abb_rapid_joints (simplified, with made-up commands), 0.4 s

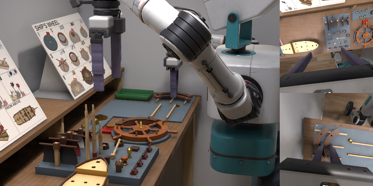R joints 110 91 -101 100 -89 99 9, 360 -526 24, 0 0 -100, 1 100 0, 25. L joints 155 46 -122 90 132 -110 39, 380 290 289, 0 0 -100, 0 -100 0, 128. Torso joints 214. Base. Camera 1 1392 584, 25 -93 -27, -97 -26 -1
T_ROB_R: MoveAbsJ [110.1,91.2,-100.6,99.7,-88.6,99.2,9.4], v10, fine, tool0;
T_ROB_R: g_MoveTo 24.7;
T_ROB_L: MoveAbsJ [155.2,46.2,-121.5,90.1,132.0,-109.8,39.0], v10, fine, tool0;
T_ROB_L: g_MoveTo 128.0;
Set_torso [213.9];
Set_base [0.0,0.0,0.0];

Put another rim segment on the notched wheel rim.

T_ROB_R: MoveAbsJ [110.7,90.9,-99.5,99.4,-88.3,100.9,9.5], v20, fine, tool0;
T_ROB_R: g_MoveTo 0.0;
T_ROB_L: MoveAbsJ [155.2,46.3,-121.5,90.2,132.0,-109.8,39.0], v10, fine, tool0;
